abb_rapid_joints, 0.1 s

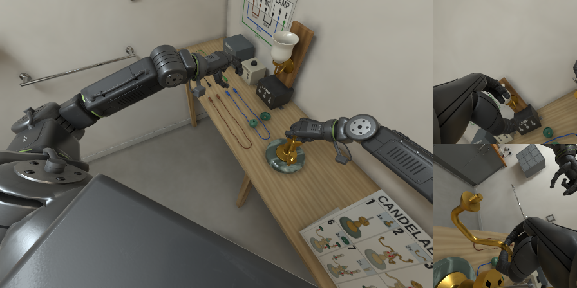R joints 64 36 -82 82 109 -41 -75, 554 -51 1013, 27 20 -94, -11 98 18, 0, tips 14 31 89, 15 50 93, 6 37 54, -8 30 86, -18 34 44. L joints 32 59 -32 120 50 -38 24, 550 187 1181, 43 -32 -85, -76 38 -53, 36, tips 13 -15 104, 20 -64 105, 5 -63 105, -8 -34 55, -18 -33 50. Torso joints 882. Base. Head 26 57. Camera 117 31 1538, 49 23 -84, 43 -90 0
T_ROB_R: MoveAbsJ [63.8,36.1,-81.8,82.1,108.6,-41.4,-75.2], vmax, fine, tool0;
T_ROB_R: g_MoveTo 0.0;
T_ROB_R: Set_thumb [13.8,30.9,89.3];
T_ROB_R: Set_index [14.9,49.8,92.7];
T_ROB_R: Set_middle [5.7,36.8,53.9];
T_ROB_R: Set_ring [-8.1,30.4,86.5];
T_ROB_R: Set_little [-17.8,33.9,43.9];
T_ROB_L: MoveAbsJ [32.0,59.5,-32.2,120.3,49.7,-38.5,24.5], vmax, fine, tool0;
T_ROB_L: g_MoveTo 36.0;
T_ROB_L: Set_thumb [12.9,-15.1,104.3];
T_ROB_L: Set_index [19.7,-63.8,105.3];
T_ROB_L: Set_middle [5.2,-63.5,105.0];
T_ROB_L: Set_ring [-8.2,-34.0,55.5];
T_ROB_L: Set_little [-17.7,-33.1,49.7];
Set_torso [881.8];
Set_base [0.0,0.0,0.0];
Set_head [25.7,57.2];

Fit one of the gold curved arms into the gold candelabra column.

T_ROB_R: MoveAbsJ [62.5,34.9,-79.7,76.4,111.5,-44.2,-81.0], vmax, fine, tool0;
T_ROB_R: Set_thumb [15.8,41.1,83.2];
T_ROB_R: Set_index [16.3,41.4,88.3];
T_ROB_R: Set_middle [5.7,36.9,53.9];
T_ROB_R: Set_ring [-8.4,32.0,88.4];
T_ROB_R: Set_little [-17.8,33.9,43.8];
T_ROB_L: g_MoveTo 36.2;
T_ROB_L: Set_thumb [12.4,-14.4,104.5];
T_ROB_L: Set_index [19.8,-64.6,105.4];
T_ROB_L: Set_middle [5.2,-63.1,105.0];
T_ROB_L: Set_ring [-8.2,-34.0,55.6];
T_ROB_L: Set_little [-18.3,-33.0,49.0];
Set_base [0.1,0.0,0.0];
